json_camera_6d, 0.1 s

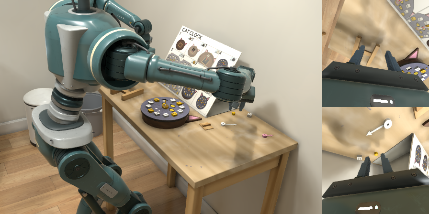R 304 1 1455, 2 56 83, -99 -10 10, 31. L -87 -160 1636, -5 88 47, 83 30 -46, 60. Base. Camera 1519, 4 -88 -47
{"right": {"position": [0.304, 0.001, 1.455], "rotation": [-0.142, 0.825, -0.548, -0.990, -0.105, 0.099], "gripper": 0.031}, "left": {"position": [-0.087, -0.160, 1.636], "rotation": [0.548, -0.369, 0.751, 0.835, 0.295, -0.465], "gripper": 0.060}, "base": [0.000, 0.000, 0.000]}

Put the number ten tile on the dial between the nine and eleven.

{"right": {"position": [0.345, 0.005, 1.470], "rotation": [-0.378, 0.827, -0.417, -0.905, -0.236, 0.354], "gripper": 0.031}, "left": {"position": [-0.087, -0.160, 1.636], "rotation": [0.548, -0.369, 0.751, 0.835, 0.295, -0.465], "gripper": 0.060}, "base": [0.000, 0.000, 0.000]}
